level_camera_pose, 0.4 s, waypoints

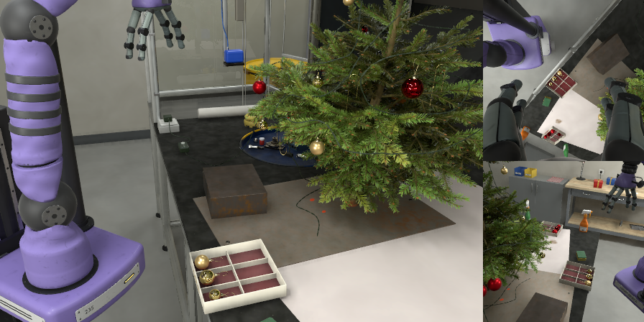R -203 184 1084, 1 100 3, 52 -3 86, 126, tips 18 -73 147, 18 72 147, -18 72 147, -18 -72 147. Camera 767, 0 40 91, 100 0 0
R449546521501600503552497586126t500500500i500500500m500500500r500500500

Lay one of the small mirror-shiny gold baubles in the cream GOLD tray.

R448546521500600500549500587097t500515500i500481500m500481500r500519500
